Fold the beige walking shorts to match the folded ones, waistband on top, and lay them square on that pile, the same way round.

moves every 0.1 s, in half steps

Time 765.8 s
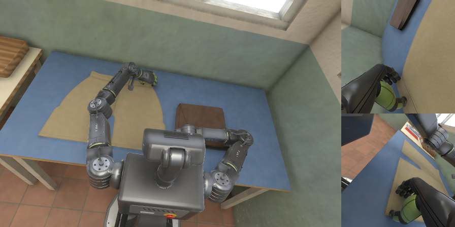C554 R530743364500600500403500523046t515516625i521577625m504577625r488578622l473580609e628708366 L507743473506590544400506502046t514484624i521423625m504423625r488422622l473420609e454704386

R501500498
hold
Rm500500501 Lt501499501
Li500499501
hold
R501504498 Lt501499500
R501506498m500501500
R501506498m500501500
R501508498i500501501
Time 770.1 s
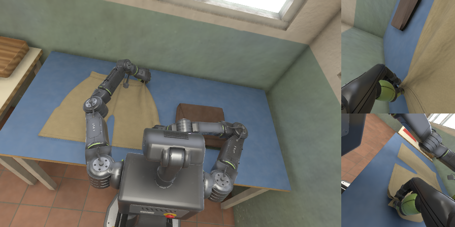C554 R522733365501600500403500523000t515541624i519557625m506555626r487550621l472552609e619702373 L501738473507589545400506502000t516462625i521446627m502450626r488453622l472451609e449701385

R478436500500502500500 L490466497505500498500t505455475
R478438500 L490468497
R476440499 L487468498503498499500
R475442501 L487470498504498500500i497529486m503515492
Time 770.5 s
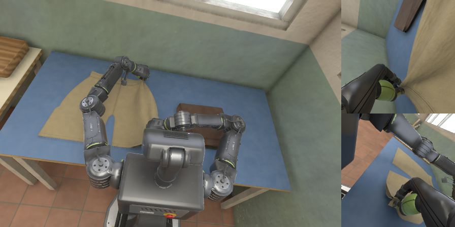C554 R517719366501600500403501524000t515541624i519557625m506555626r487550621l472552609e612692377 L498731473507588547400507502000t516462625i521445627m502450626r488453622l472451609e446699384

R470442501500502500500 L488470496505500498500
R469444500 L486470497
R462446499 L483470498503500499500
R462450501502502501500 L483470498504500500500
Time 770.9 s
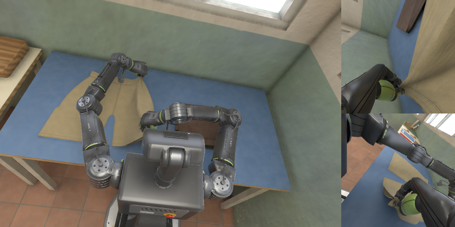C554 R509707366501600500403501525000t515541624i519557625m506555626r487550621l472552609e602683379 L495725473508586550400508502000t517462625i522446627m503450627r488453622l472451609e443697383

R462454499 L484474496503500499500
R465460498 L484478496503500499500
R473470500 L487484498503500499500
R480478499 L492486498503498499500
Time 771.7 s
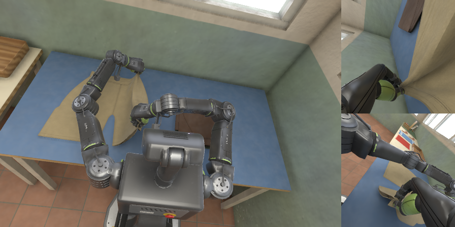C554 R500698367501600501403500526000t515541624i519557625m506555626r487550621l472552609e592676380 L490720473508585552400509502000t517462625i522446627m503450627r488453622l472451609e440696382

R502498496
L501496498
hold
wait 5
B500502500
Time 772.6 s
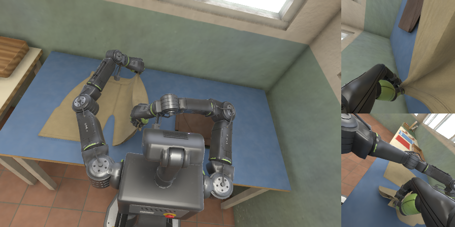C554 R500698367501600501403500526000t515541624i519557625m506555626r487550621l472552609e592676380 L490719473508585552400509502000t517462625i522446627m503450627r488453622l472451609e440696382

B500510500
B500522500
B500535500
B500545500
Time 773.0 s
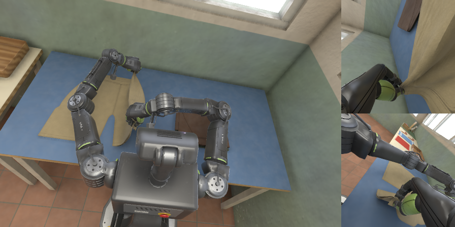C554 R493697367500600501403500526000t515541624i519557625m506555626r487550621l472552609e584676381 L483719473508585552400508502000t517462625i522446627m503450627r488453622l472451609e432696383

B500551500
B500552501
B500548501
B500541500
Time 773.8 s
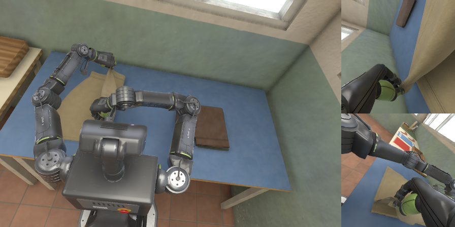C554 R460698369500600500404500527000t514541624i519557625m506555626r487550621l472552609e553676383 L450720475509585552400509502000t517462625i522446627m503450627r488453622l472451609e401696385

hold
hold
L492500498
hold
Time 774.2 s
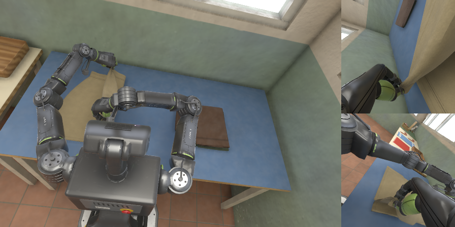C554 R460698369500600500404500527000t514541624i519557625m506555626r487550621l472552609e553676383 L450719475508585552400509502000t517462625i522446627m503450627r488453622l472451609e401696385

hold
hold
L504496497
R501498498
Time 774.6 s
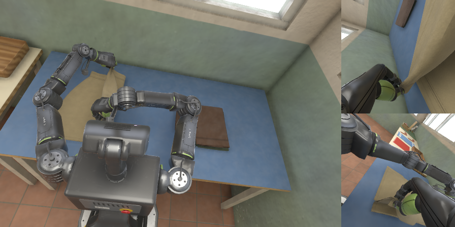C554 R460698369500600500404500526000t514541624i519557625m506555626r487550621l472552609e553676383 L450720475508585552400509502000t517462625i522446627m503450627r488453622l472451609e401696385

hold
hold
hold
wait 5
R504498497 L504498497 B500501500
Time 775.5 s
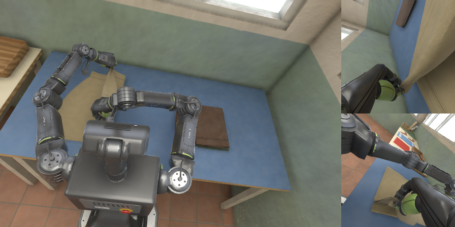C554 R460698369500600500404500526000t514541624i519557625m506555626r487550621l472552609e553676383 L450719475508585552400509502000t517462625i522446627m503450627r488453622l472451609e401696385

R508498497 L506498496 B500502500
R509498495 L508498497 B500503500
R511498496 L510496498 B500505500
R513496497 L514496498 B500506500
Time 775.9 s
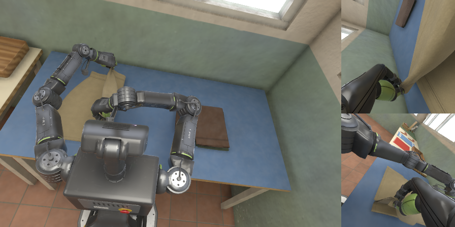C554 R460698369500600500404500527000t514541624i519557625m506555626r487550621l472552609e553676383 L450720475508585552400509502000t517462625i522446627m503450627r488453622l472451609e400696385

R514498498 L515496496 B500507500
R517498497 L517498497 B500508500
R520498496 L520498496 B500509500
R521498497 L521498497 B500510500
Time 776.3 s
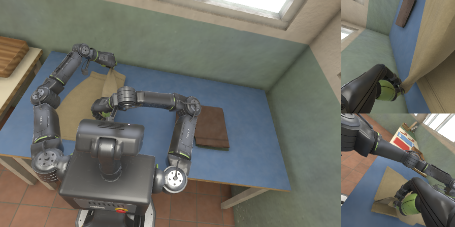C554 R460698369500600500404500527000t514541624i519557625m506555626r487550621l472552609e552677382 L450720475508585552400509502000t517462625i522446627m503450627r488453622l472451609e397696386

R522498495 L523498498 B500510500
R524498496 L524496496 B500511500
R527496495 L527496495 B500512500
R529496496 L529496496 B500514500
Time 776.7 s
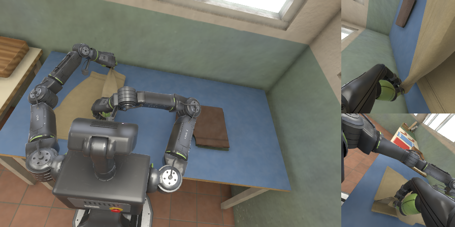C554 R461698369500600500404500527000t514541624i519557625m506555626r487550621l472552609e552678382 L451719475508585552400509501000t517462625i522446627m503450627r488453622l472451609e395696387

R529498496 L529498496 B500514501
R529498496 L529498496 B500515501
R531498495 L530498497 B500515500
R533498496 L533496496 B500515499
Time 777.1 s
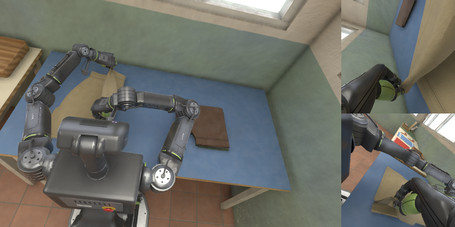C554 R460698369500600500404500526000t514541624i519557625m506555626r487550621l472552609e552679381 L450720475508585552400509501000t517462625i522446627m503450627r488453622l472451609e391696388

R533498496 L533496496 B500516500
R533498496 L533498496 B500517500
R533498496 L531498495 B500517500
R533498496 L530498497 B500516500
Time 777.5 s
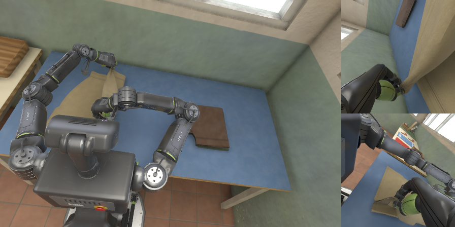C554 R460698369500600500404500526000t514541624i519557625m506555626r487550621l472552609e551681378 L450720475508585552400509501000t517462625i522446627m503450627r488453622l472451609e388696390

R533498496 L535496497e521494506 B500516501
R536498495 L538496496e521492506 B500517500
R533498496 L533496496e521492506 B500517500
R531498495 L531498495 B500516500
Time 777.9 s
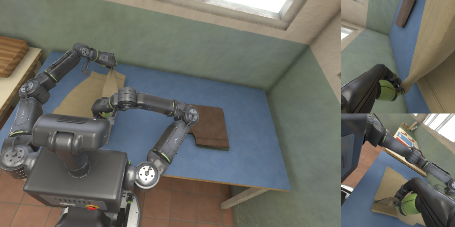C554 R460698369500600500404500526000t514541624i519557625m506555626r487550621l472552609e551683376 L450720475508585552400509501000t517462625i522446627m503450627r488453622l472451609e385695391

R531498495 L530496497 B500516500
R530500497 L531500495 B500516500
R530498497 L529498496 B500516500
R529498496 L529498496 B500515500
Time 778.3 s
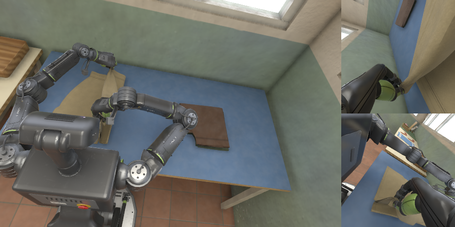C554 R460698369500600501404500526000t515541624i519557625m506555626r487550621l472552609e550685372 L450720475508585552400509501000t517462625i522446627m503450627r488453622l472451609e382694392

R527498495 L529496496 B500514500
R527498495 L527496495 B500513500
R526498497 L526496497 B500513500
R524496496 L523498498 B500513500
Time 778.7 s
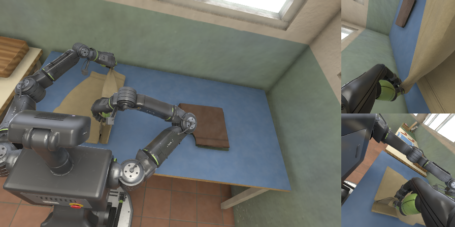C554 R460698369500600500404500526000t515541624i519557625m506555626r487550621l472552609e549687368 L450719475508585552400509501000t517462625i522446627m503450627r488453622l472451609e380694393

R521498497 L521498497 B500512500
R520498496 L517498497 B500510500
R517498497 L518498495 B500509501
R517498497 L517498497 B500508500
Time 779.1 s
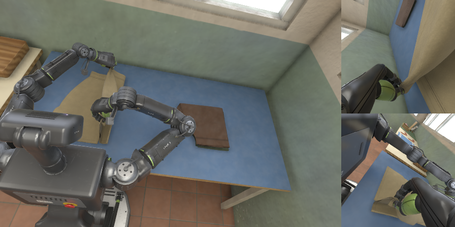C554 R460698369500600501404500526000t515541624i519557625m506555626r487550621l472552609e548688365 L450720475508585552400509501000t517462625i522446627m503450627r488453622l472451609e379693394

R514498498 L514496498 B500508500
R511498496 L513496497 B500507500
R508498497 L508498497 B500505500
R505498498 L505498498 B500504500
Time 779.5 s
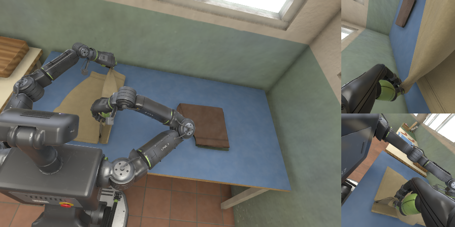C554 R460698369500600500404500526000t515541624i519557625m506555626r487550621l472552609e548689363 L450720475508585552400509501000t517462625i522446627m503450627r488453622l472451609e379693394

R505498498 L505498498 B500503500
R504496497 L504496497
hold
R499498497
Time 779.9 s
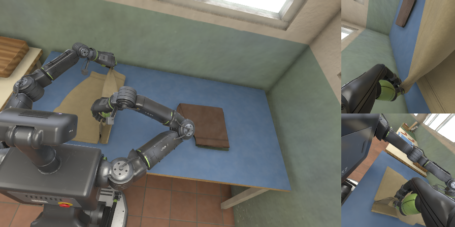C554 R460698369500600500404500526000t515541624i519557625m506555626r487550621l472552609e548689363 L450719475508585552400509501000t517462625i522446627m503450627r488453622l472451609e379693394

hold
hold
hold
hold
hold
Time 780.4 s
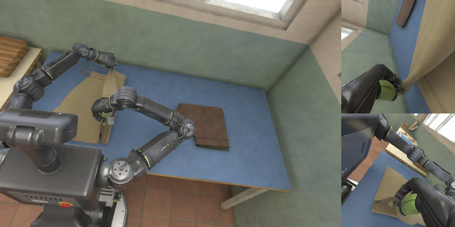C554 R460698369500600500404500526000t515541624i519557625m506555626r487550621l472552609e548690363 L450719475508585552400509501000t517462625i522446627m503450627r488453622l472451609e379693394

R485498499 L495498497
R469498500500498500500 L492498498
R455500500500496500500 L489498499
R445504499500494500500 L487500498499502497500
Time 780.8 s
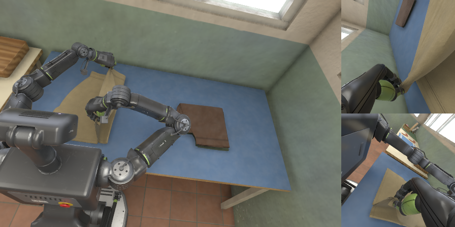C554 R453698370500600500403500524000t515541624i519557625m506555626r487550621l472552609e543689367 L449719475509585552400509502000t517462625i522446627m503450627r488453622l472451609e378693394

R436508499500494500500 L485502499
R429510498500494500500 L482504500
R427514499500494500500 L481504497501500498500
R426518501502492501500 L481504497499502497500
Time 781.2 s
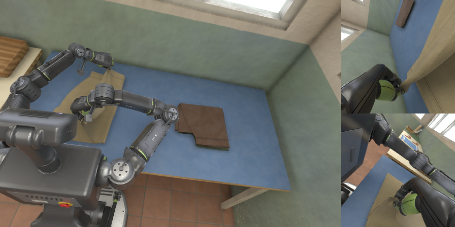C554 R438701370500600500402500519000t515541624i519557625m506555626r487550621l472552609e529688377 L445721475510585552401511503000t517462625i522446627m503450627r488453622l472451609e375695394

R428522500502492501500 L482506500
R434524498500494500500 L483510498
R437528500500494500500e452506521 L483510498501500498500
R440532499502492501500 L483510498499502497500
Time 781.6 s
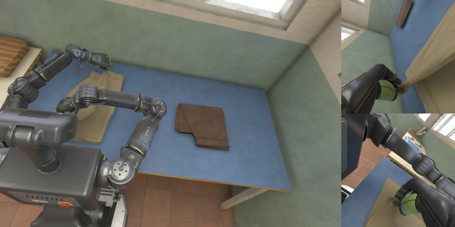C554 R423708371501600500401501514000t515541624i519557625m506555626r487550621l472552609e516688383 L442723476512585551401512503000t517462625i522446627m503450627r488453622l472451609e372697394

R443538498502492501500 L483514498499502497500
R443546498499494502500 L483518498499500497500
R445556499499494502500 L482524500500500496500
R447562498502494501500 L482528500500502496500
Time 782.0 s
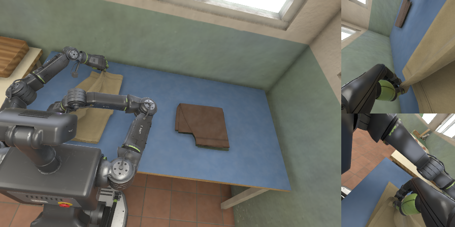C554 R410719371501600500400501508000t515541624i519557625m506555626r487550621l472552609e506694386 L438729476515585550401515504000t517462625i522446627m503449627r488453622l472451609e369701393

R452566498502494501500 L482534500499502497500
R456568498500494500500 L483534498499502497500
R463566497500494500500 L486534497499500497500
R471556499501494503500 L489528499499500497500
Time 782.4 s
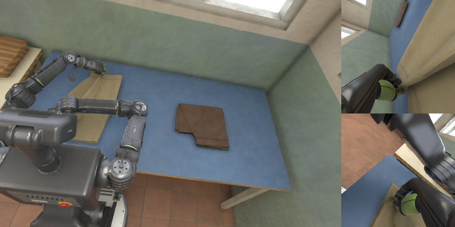C554 R401734372501600500400501504000t515541624i519557625m506555626r487550621l472552609e498702387 L434737476517585550402517505000t517462625i522446627m503449627r488453622l472451609e367706392

R479544498501496503500 L491524500
R486534497500498500500 L494518499
R492518498500498500500
hold
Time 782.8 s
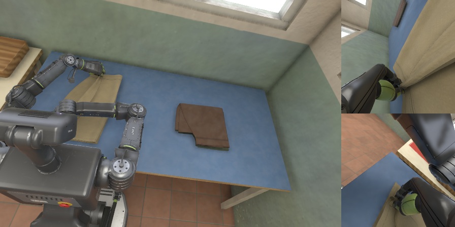C554 R398740372500600500400500502000t515541624i519557625m506555626r487550621l472552609e495707386 L433740476518585549402517505000t517462625i522446627m503449627r488453622l472451609e367708391

L501498498
R502498496
Rt506538478m499487494 Lt504456475i496528487l500500501
Rt504525488i501489495m499495497r499507501l499507501 Lt502469485i498516493m501505495r499492501l498493502
Rt501497498i502507500m499512500r500515501l498517502 Lt499498497i499494499m500484501r499481501l498482502
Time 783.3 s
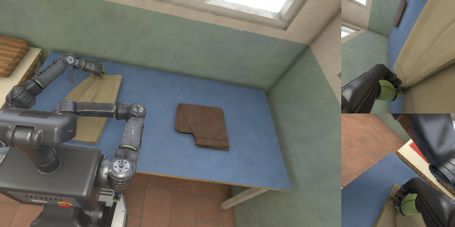C554 R398740372500600500400500502000t515541624i520558625m504555625r487553622l471556610e495707386 L433740476517585549402517505000t517462625i523445627m503448627r487449622l471447610e367708391

Rt500477501i502520501m500519500r499526501l500525500 Lt498520499i499480500m500472501r500472500l500475500
Rt500471501i501521500r501519500 Lt498526499i499477498m501478499r500480500l502477499
Rt500476501i500515500m500515500l501510499 Lt499526499i499479498m501486497r501491499
Rt500491500i500505500m500508500r501506499l501506499 Lt500510500i499491499m500495498r501494499l501493499
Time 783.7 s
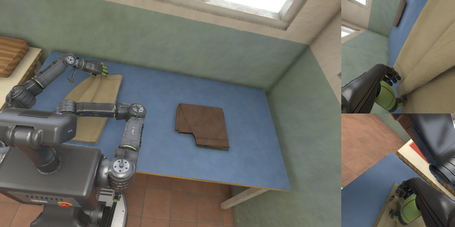C554 R398741372500600500400500502048t515515624i521579625m504576626r488575622l472578610e495707386 L433740477517585549402517505050t515486624i521421625m504422625r487426622l472421610e367708391

Lt500501500i499498500
Rt500501500i500499500
Li500501500
Lt500499500i500501500m500501500
R498498499 L499498497
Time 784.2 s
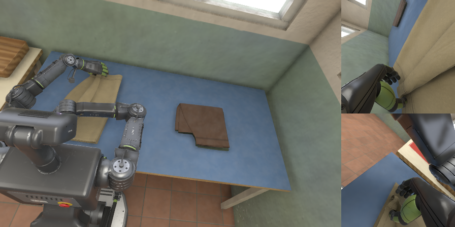C554 R398740372500600500400500502049t515515624i521578625m504579626r488579622l472581609e495707386 L433740476517585549402517505049t515485624i521421625m504421625r488422622l472419609e367708391

L496498498501500503500
R496498498 L494498499
R496498498 L495496497500500504500
R496498500 L495496497
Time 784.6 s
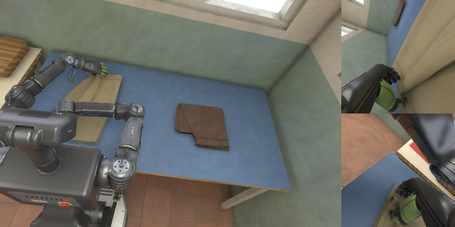C554 R397740372500600500400500502049t515515624i521578625m504579626r488579622l472581609e494707386 L431740476515586549401515505048t515485624i521422625m504422625r488422622l472419609e366708391

R496498498 L496496498501500503500
R496498498 L496498498500500504500
R496498498 L496498498
R496498498 L496498498501500503500
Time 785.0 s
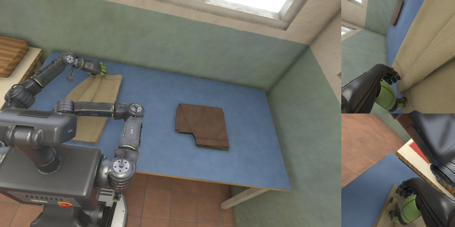C554 R396740372500600500400500502049t515515624i521578625m504579626r488579622l472581609e493707386 L430740477513586549401513505048t515485624i521422625m504422625r488422622l472419609e366707391

R496498498 L495498497500500504500
R496498498 L495496497
R496498498 L496496498501500503500
R496498498 L496496498500500504500
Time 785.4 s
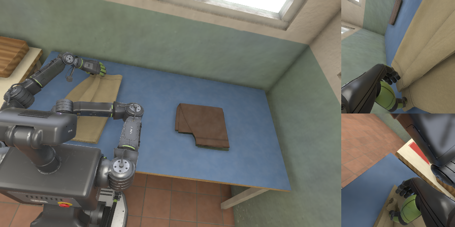C554 R395740372500600500400500502049t515515624i521578625m504579626r488579622l472581609e492707386 L429740477511586550401510505048t515485624i521422625m504422625r488422622l472419609e365707391

R496498498 L496496498500500504500
R496498498 L496496498501500503500
R496498498 L495498497501500503500
hold
